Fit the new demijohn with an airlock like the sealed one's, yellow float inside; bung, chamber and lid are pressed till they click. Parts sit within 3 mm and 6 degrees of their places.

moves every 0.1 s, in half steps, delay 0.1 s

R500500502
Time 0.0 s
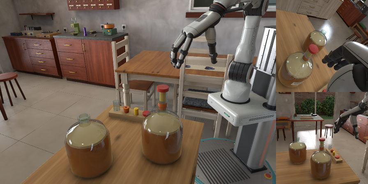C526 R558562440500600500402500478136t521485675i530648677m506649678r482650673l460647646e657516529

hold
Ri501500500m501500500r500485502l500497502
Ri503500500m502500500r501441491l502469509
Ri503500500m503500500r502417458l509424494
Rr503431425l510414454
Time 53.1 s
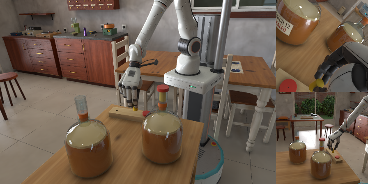C526 R492629481499600496471496404016t521548676i533586678m509585678r486559581l469559573e557487547

R471410449i499494498r500502499
R469412446
R466416444
R466416441499504499500
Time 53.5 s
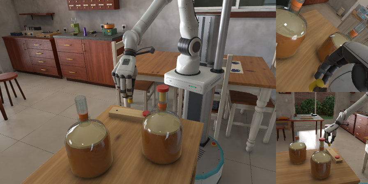C526 R486609471499600497471497404016t521548676i533585678m509585678r486561580l469559572e562485548

R466420438499510499500
R464422437497514500500
R464422434499518501500
R463424432499520501500
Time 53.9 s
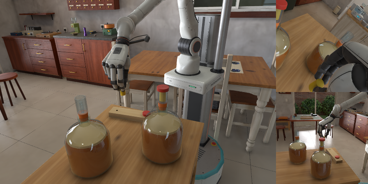C526 R478592457500600497465497406016t521548676i533585678m509585678r486561580l469559572e562486546

R461430431499522501500
R460432430499524501500
R460434427499526501500
R459438425499526501500
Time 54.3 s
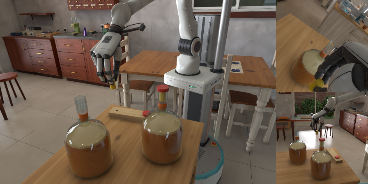C526 R469577442499600498450498413016t521548676i533585678m509585678r486561580l469559572e558488540

R457446421499524501500
R457454421499522501500
R459466425499518501500
R460476430497514503500
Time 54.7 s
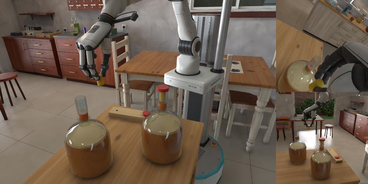C526 R459565425499600498435498424016t521548676i533585678m509585678r486561580l469559572e550494528

R463490435497512503500
R467500442499510501500
R474508455
R483510469499502501500
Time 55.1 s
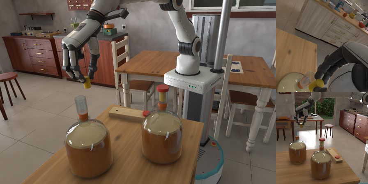C526 R451562410499600498428498431016t521548676i533585678m509585678r486561580l469559572e541506515

R491506486
hold
hold
R501498504499500501500
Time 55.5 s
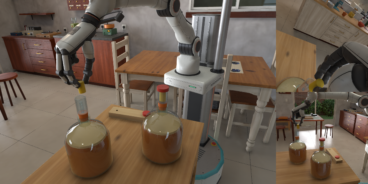C526 R448564406498600498427498431016t521548676i533585678m509585678r486561580l469559572e538511511

hold
R501498501
R500500500
R497504494500500503500
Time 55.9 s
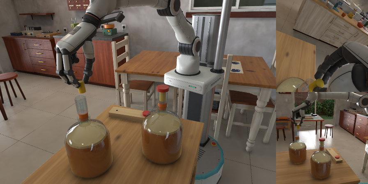C526 R448564406498600498427497431016t521548676i533585678m509585678r486561580l469559572e539510511

R496510487500500506500
R496516487500500506500
R496520490500500506500
R497522497499500504500
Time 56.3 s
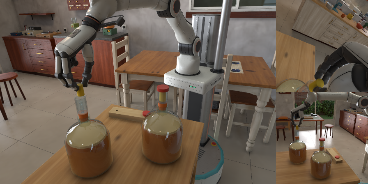C526 R447567403495600498427495431016t521548676i533585678m509585678r486561580l469559572e538512510

R500522500
R500520503
R501516501
R501510504
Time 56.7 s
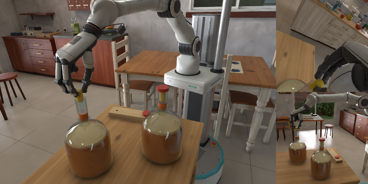C526 R447572402493600498427494431016t521548676i533585678m509585678r486561580l469559572e539512509

hold
hold
R501498501
Rt500508498i500496499m500495498
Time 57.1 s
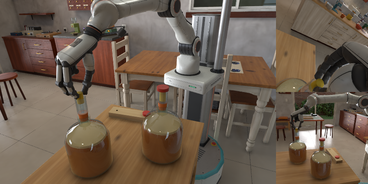C526 R447573403493600498427493431016t521548676i533585678m509585678r486561580l469559572e539511510

Rt500503499i500499499m500498499
Rt500499500i500501500m500501500
Rt500499500i499501500
Rt500499500i500502500m500502500
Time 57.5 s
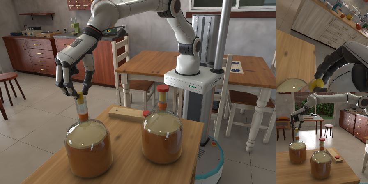C526 R447573402493600498427493431018t521547677i534586678m509586678r486561580l469559572e539512509

Rt500498500i500503500m500503500
Rt500494500i500506500m500506500r500499502l500499502
Rt500491500i500508500m500509500r500500505l501497504
Rm500507500r500498505l501497507
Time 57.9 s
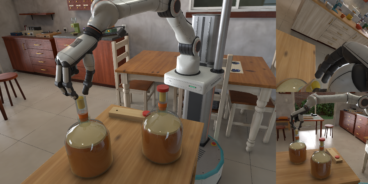C526 R447573402493600498427493431025t521544677i533590678m509590678r486561580l469559573e539511509

Rr500495506l501499505
Rr500497506l500500503
Rr500498505l500500502
Rl500500502
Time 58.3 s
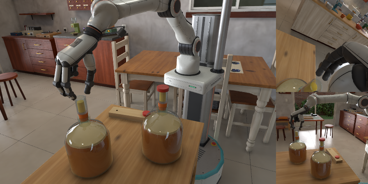C526 R447573402493600498427493431038t521537677i534596678m509596678r486556588l469556579e539511509

Rr500500503l501500502
Rl501500502
Rr500501502l501500502
Rr500501502l500500502
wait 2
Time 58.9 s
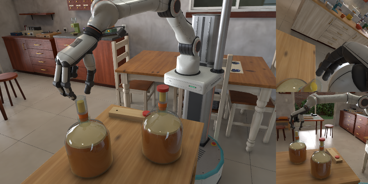C526 R447573402493600498427493431038t521537677i534596678m509596678r486557594l469556584e539512509

Rl501499501
R501498504
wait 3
R500490503
R500484503
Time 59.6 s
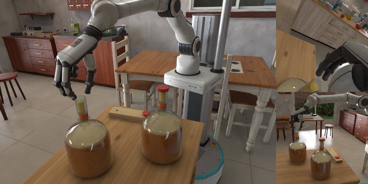C526 R447573403493600498427493431038t521537677i534596678m509596678r486557594l470555585e539511510

R500480503
R500484503
R500488503
hold
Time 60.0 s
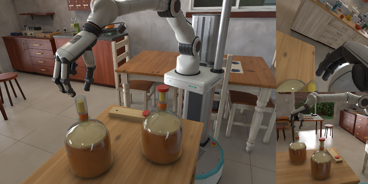C526 R447570403493600498428493431038t521537677i534596678m509596678r486557594l470555585e539511510

hold
hold
Rt507503500i501506501m500501500
Rt539519497i503533501m500517504r500499507l500500502
Rt566547479i504568489m500560504r498510545l499500519
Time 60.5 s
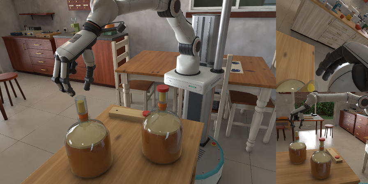C526 R447570403493600498427493431039t526538677i534600679m509597678r486557594l470555585e539511510

Rt564571456i503587468m498599482r491567575l488531557
Rt528582440i501566465m497592466r490631547l476592551
Rt488568447i500536473m497552470r492628500l471609516
Rt481537471i500514486m499516487r497573473l483579482
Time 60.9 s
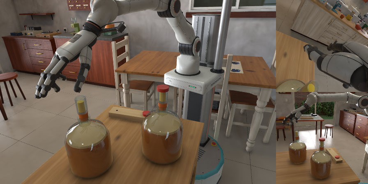C526 R447570403493600498427493431055t600623623i538694648m507704658r477656670l451617649e539511510

Rt489510494i500504496m499500500l496528483
Rt496494509i501490510m500468520r501491507l500505497
Rt491482520i503478519m500389520r504423525l504468518
Rt479475523i503464527m501354464r509365488l518408510
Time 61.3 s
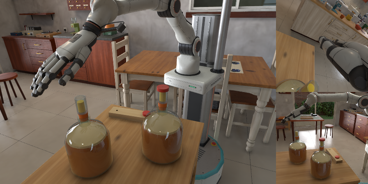C526 R447569403493600498427493431029t580642613i539695647m506689667r476689654l442666629e539511510

Rt468473518i502472518m502393416r509379430l525390462
R501498501t475484508i501483510m501461424r506439420l518428431
Rt487494502i500489505l511479447
Rt498496501m500501492r500500489
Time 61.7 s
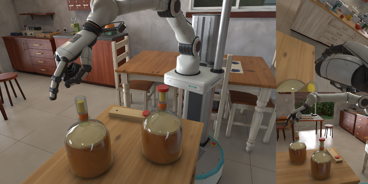C526 R447570403493600498427493432000t547614634i541663669m508557595r486551594l467551589e539511510

Rt500497500r500502492l501501493
R503500511500498500500r500503495l500502496
R507502524499494501500t500499499r500502496l500500497
R513504541494488503500r500500498l500500499
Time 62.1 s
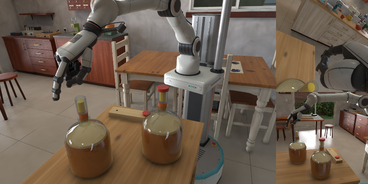C526 R447570404493600498428493431000t547611634i541657672m508558591r486554585l469553578e539511510

R519506561492480503500
R520508571489474503500
R520512571489474503500
R517518559492478503500
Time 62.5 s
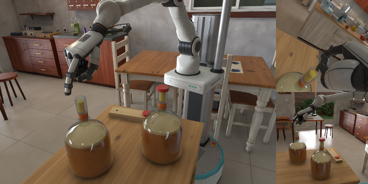C526 R451572415491599490441486421000t547611634i541657672m508558591r486553583l469553577e544500522

R513520544494486500500
R507524527497494500500
R503528514
R503530506
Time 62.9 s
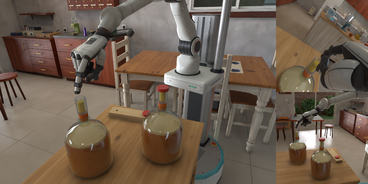C526 R453577423490598485448482416000t547611634i541657672m508558591r486553583l469553577e548495530

R501528504
R501520504
hold
hold
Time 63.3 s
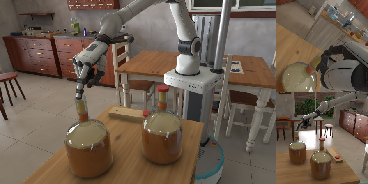C526 R453582423491598485448483416000t547611634i541657672m508558591r486553583l469553577e547495529

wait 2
R501498501
R501500501
R501502501
R501504501
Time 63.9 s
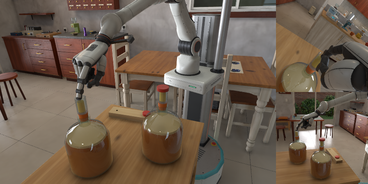C526 R453582423491598485448483416000t547611634i541657672m508558591r486553583l469553577e547496529

hold
R501502501
R501502501
R501504501
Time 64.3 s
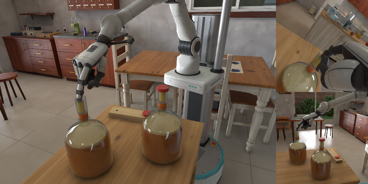C526 R453583423491598485448483416000t547611634i541657672m508558591r486553583l469553577e546496529

R500502503
R501504504
R501504504i500499501
R501498501
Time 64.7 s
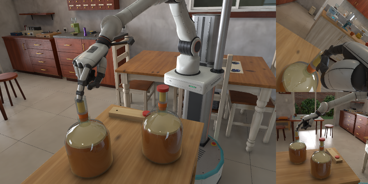C526 R453584423490598485448482417000t547611634i541658672m508558591r486553583l469553577e546496529

Ri499497501
R501498501i499498500
hold
Ri500498501
Ri500498501
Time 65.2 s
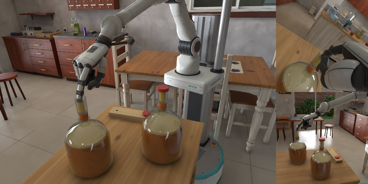C526 R453584423490598485448482416000t547611634i541657672m508558591r486553583l469553577e546496529

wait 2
R500500503
R501502504
hold
R503500506
Ri500497501
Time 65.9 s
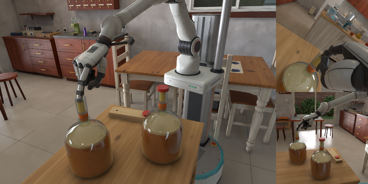C526 R453584423490598485448482417000t547611634i541657672m508558591r486553583l469553577e546496529

R501494504
R503488503
R503476503
R501466501i500501500
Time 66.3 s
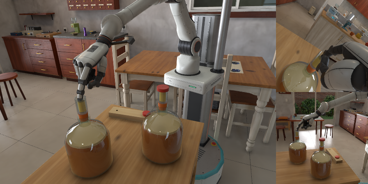C526 R454583424490598485448482416000t547611634i541654673m508558591r486553583l469553577e547495529

R501462501
R501464501i500502499
R501472501
R500480503
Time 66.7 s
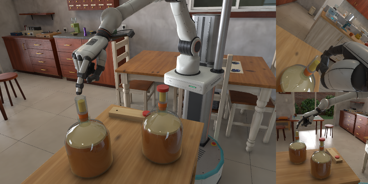C526 R454576424491598485448483416000t547611634i541655673m508558591r486553583l469553577e548494530

R500490503
hold
R501498501
hold
hold
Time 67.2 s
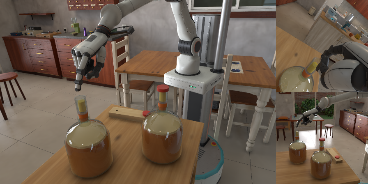C526 R454574424491598485448483416000t547611634i541656672m508558591r486553583l469553577e548494531

hold
R501508501
R501518501
R501526501499498499500
R500526503
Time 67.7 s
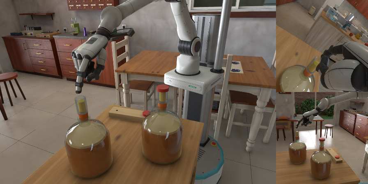C526 R454577424491598485448483416000t547611634i541656672m508558591r486553583l469553577e548494530

R500526503
R501522501
R501512501
hold
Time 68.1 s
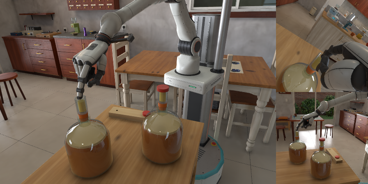C526 R454582424491598485449483416000t547611634i541656672m508558591r486553583l469553577e547495529

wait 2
R501500501
R501502501
R501504501
R500502503
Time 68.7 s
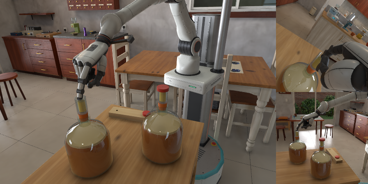C526 R454583424491598485448482416000t547611634i541656672m508558591r486553583l469553577e547495529

R501502504
R501502504
R501502501
R501496501
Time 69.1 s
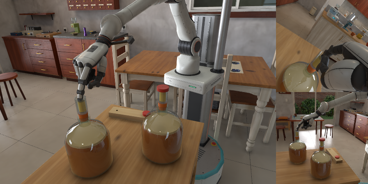C526 R454584424491598485449482416000t547611634i541656672m508558591r486553583l469553577e546495529

hold
hold
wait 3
R501500501
hold
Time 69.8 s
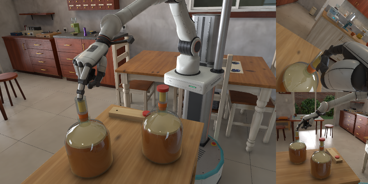C526 R454583424491598485449482416000t547611634i541656672m508558591r486553583l469553577e546495529

R500500500
R500498500
R500498500
R501496499
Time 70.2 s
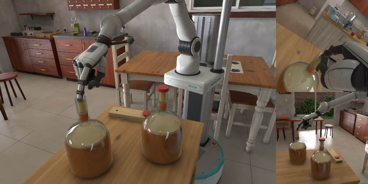C526 R453584423491598485448482416000t547611634i541656672m508558591r486553583l469553577e546496529

R500494500
R501488501
R500476503
R501464501
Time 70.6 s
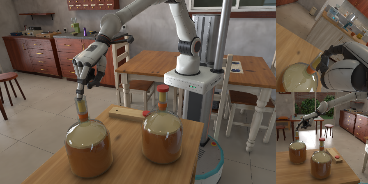C526 R453582423491598485449483416000t547611634i541656672m508558591r486553583l469553577e546496529

R501460501
R503464503
R500474503
R500482503
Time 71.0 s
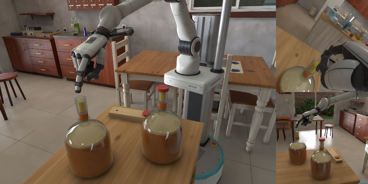C526 R454574423491598485448482416000t547611634i541656672m508558591r486553583l469553577e548495530

hold
R501494501
hold
hold
Rt500500501
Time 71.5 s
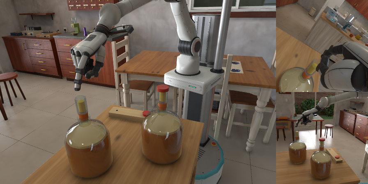C526 R453573423491598485448482416000t547611634i541656672m508558591r486553583l469553577e548494530

Rt499491512i499499501m500498506
Rt495462533i496496503m500498530r500501502l501500501
Rt486410544i494492505m500536574r500500502l501501502
Rt482397530i494491505m501582577r500502507l501500502
Rt480419508i497496502m501580549l501501505
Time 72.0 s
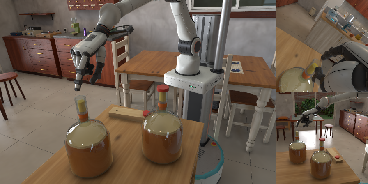C526 R453573423491598485448482416013t542571669i537653675m507558629r486554585l469553578e548494530

Rt487455494m501551511r500501504l501501504
Rt493481495m501524500r500501502
Rr500501502l500501501
Rl500501502
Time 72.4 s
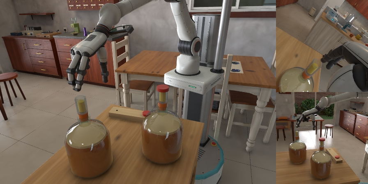C526 R453573423491598485449482416136t522487676i534649677m509642678r486555591l470554583e548494530

Rt500499500r500501502
Rr500501502
hold
hold
hold
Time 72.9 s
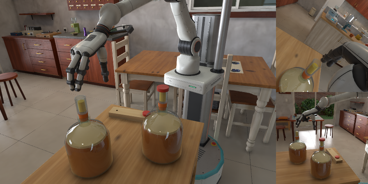C526 R453573423491598485448482416136t521484675i534649677m509649678r486557594l469555585e548494530

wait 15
R511486503500502500500t500506502i500496501m500499500
R524472507501506499500t500512502i500490501m500493500
R540456511501510499500t500516501i500485501m500488500
R551450517501514499500i500488500m500488500
